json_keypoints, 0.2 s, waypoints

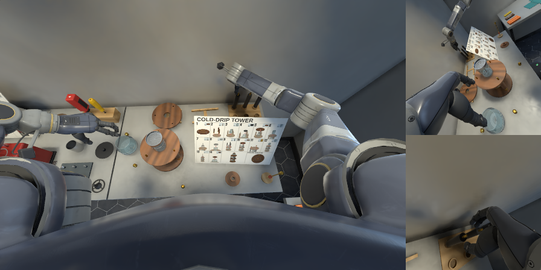R 640 -235 195, 3 -4 -100, 70 -71 5, 44, tips 15 18 124, 23 76 126, 6 76 125, -10 41 66, -21 39 60. L 332 370 312, 2 -5 -100, -34 94 -6, 87, tips 15 5 125, 23 -97 127, 6 -98 126, -10 -40 66, -21 -39 60. Base. Head -3 66. Camera 93 -2 828, 41 -2 -91, -5 -100 0
{"right": {"points": [636.2, -231.0, 314.6, 617.8, -212.6, 193.2, 662.7, -257.8, 196.4], "thumb": [14.9, 17.5, 124.3], "index": [23.4, 76.2, 125.8], "middle": [5.9, 76.4, 125.5], "ring": [-9.7, 40.6, 66.0], "little": [-21.3, 39.3, 59.7]}, "left": {"points": [329.6, 376.3, 432.3, 313.9, 420.4, 309.4, 349.8, 319.4, 315.5], "thumb": [14.8, 4.9, 124.9], "index": [23.3, -96.8, 126.9], "middle": [6.5, -98.1, 125.6], "ring": [-9.8, -40.3, 66.1], "little": [-21.1, -39.3, 59.5]}, "base": [0.0, 0.0, 0.000], "head": [-0.051, 1.150]}

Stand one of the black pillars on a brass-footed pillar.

{"right": {"points": [636.3, -231.1, 312.0, 617.9, -212.7, 190.6, 662.9, -258.0, 193.8], "thumb": [15.0, 17.4, 124.3], "ring": [-9.7, 40.6, 66.1], "little": [-21.1, 39.4, 59.1]}, "left": {"points": [329.7, 376.5, 432.2, 314.0, 420.5, 309.3, 350.0, 319.5, 315.4], "thumb": [15.5, 4.4, 124.7], "index": [23.5, -100.2, 125.5], "middle": [6.5, -98.3, 125.6], "ring": [-9.9, -40.3, 65.5], "little": [-20.8, -39.4, 59.5]}, "base": [0.0, -0.1, 0.000]}
